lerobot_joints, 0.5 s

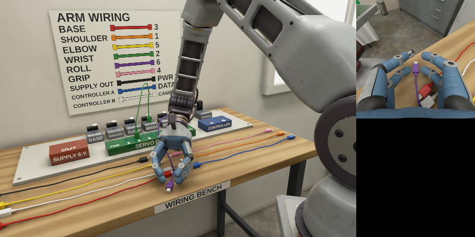R joints 45 47 110 34 77 -75, 642 -157 37, -7 86 -51, 100 8 0, 25, tips 18 -21 147, 18 20 146, -18 20 146, -18 -19 146. Torso joints 380. Camera 481 345 376, 24 -91 -34, -97 -24 -4
{"j1.pos": 45.5, "j2.pos": 47.5, "j3.pos": 109.8, "j4.pos": 34.4, "j5.pos": 77.4, "j6.pos": -75.5, "grip.pos": 19, "thumb_x.pos": 18.4, "thumb_y.pos": -20.7, "thumb_z.pos": 146.5, "index_x.pos": 18.4, "index_y.pos": 19.9, "index_z.pos": 146.2, "middle_x.pos": -18.4, "middle_y.pos": 19.9, "middle_z.pos": 146.2, "ring_x.pos": -18.4, "ring_y.pos": -19.2, "ring_z.pos": 146.4, "t1.pos": 380.0}

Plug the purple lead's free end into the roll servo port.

{"j1.pos": 45.6, "j2.pos": 48.2, "j3.pos": 109.9, "j4.pos": 34.8, "j5.pos": 76.2, "j6.pos": -75.8, "grip.pos": 17, "thumb_x.pos": 18.4, "thumb_y.pos": -17.0, "thumb_z.pos": 146.8, "index_x.pos": 18.4, "index_y.pos": 17.2, "index_z.pos": 146.8, "middle_x.pos": -18.4, "middle_y.pos": 17.2, "middle_z.pos": 146.7, "ring_x.pos": -18.4, "ring_y.pos": -17.3, "ring_z.pos": 146.5, "t1.pos": 380.0}
